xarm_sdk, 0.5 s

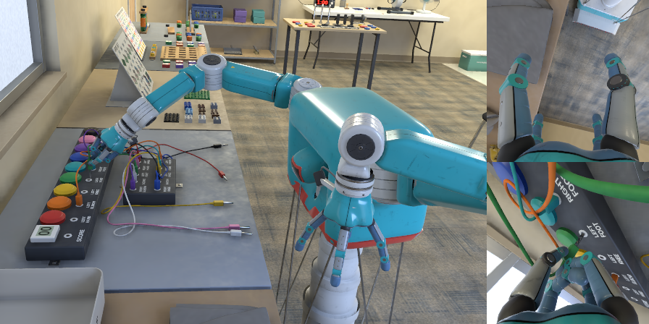R 695 -285 882, 70 -5 -71, 1 100 -6, 7, tips 0 -8 127, -12 0 96, 0 13 122, 18 0 75. L 234 458 1025, 0 0 -100, -50 -87 0, 126, tips 0 73 123, 73 0 123, 0 -73 123, -73 0 123. Base. Camera 577 1105 1506, -22 -89 -41, -98 21 6
right.set_servo_cartesian([695.0, -285.2, 882.1, -175.3, 44.5, -177.5])
right.set_gripper_position(50)
right.move_thumb(0.0, -8.1, 126.7)
right.move_index(-11.6, 0.0, 95.8)
right.move_middle(0.0, 12.7, 122.0)
right.move_ring(17.7, 0.0, 75.4)
left.set_servo_cartesian([234.2, 458.3, 1025.2, 179.9, 0.1, -30.1])
left.set_gripper_position(850)
left.move_thumb(0.0, 72.7, 123.1)
left.move_index(72.8, 0.0, 123.1)
left.move_middle(0.0, -72.8, 123.1)
left.move_ring(-72.8, 0.0, 123.1)
base.move(0.0, 0.0, 0.0)

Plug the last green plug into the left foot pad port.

right.set_servo_cartesian([700.9, -282.2, 868.6, -175.4, 44.5, -177.5])
right.set_gripper_position(0)
right.move_thumb(0.0, 14.4, 112.1)
right.move_index(-17.9, 0.0, 84.0)
right.move_middle(0.0, -8.8, 109.1)
right.move_ring(17.3, 0.0, 79.8)
left.set_servo_cartesian([234.3, 458.2, 1025.1, 179.9, 0.1, -30.1])
base.move(0.1, 0.0, 0.0)
